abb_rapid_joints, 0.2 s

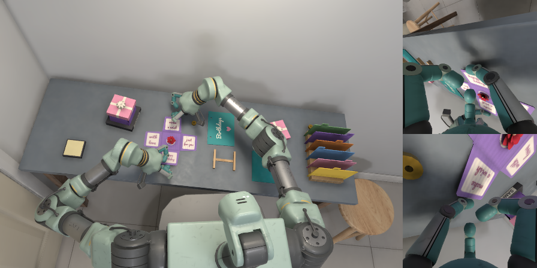R joints 68 3 -66 54 -119 82 108, 608 103 824, 1 58 -82, 2 82 58, 10, tips 0 0 146, 17 9 108, -17 10 108. L joints 31 48 -40 128 -133 92 129, 381 132 817, 8 -57 -82, -12 81 -58, 9, tips 0 0 147, 16 -10 108, -17 -9 108. Torso joints 319. Base. Camera -14 144 1929, 43 -12 -90, -6 -99 11
T_ROB_R: MoveAbsJ [67.9,3.4,-65.7,53.7,-119.2,81.7,108.5], vmax, fine, tool0;
T_ROB_R: g_MoveTo 9.7;
T_ROB_R: Set_thumb [0.0,-0.2,146.2];
T_ROB_R: Set_index [16.9,9.2,108.0];
T_ROB_R: Set_middle [-16.6,9.6,108.5];
T_ROB_L: MoveAbsJ [31.1,48.3,-40.3,127.6,-132.8,92.1,129.2], vmax, fine, tool0;
T_ROB_L: g_MoveTo 9.4;
T_ROB_L: Set_thumb [0.0,0.2,147.1];
T_ROB_L: Set_index [16.0,-9.9,108.0];
T_ROB_L: Set_middle [-16.6,-9.4,108.2];
Set_torso [318.5];
Set_base [0.0,0.0,0.0];

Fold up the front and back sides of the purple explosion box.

T_ROB_R: MoveAbsJ [67.6,4.4,-66.0,57.0,-120.1,81.6,110.8], vmax, fine, tool0;
T_ROB_R: g_MoveTo 10.2;
T_ROB_R: Set_thumb [0.0,0.0,146.7];
T_ROB_R: Set_index [17.0,9.2,107.9];
T_ROB_R: Set_middle [-16.6,10.0,108.7];
T_ROB_L: MoveAbsJ [32.2,47.8,-40.4,126.6,-132.5,92.5,128.8], vmax, fine, tool0;
T_ROB_L: g_MoveTo 9.8;
T_ROB_L: Set_thumb [0.0,0.5,147.3];
T_ROB_L: Set_index [16.1,-10.0,107.9];
T_ROB_L: Set_middle [-16.8,-9.4,108.1];
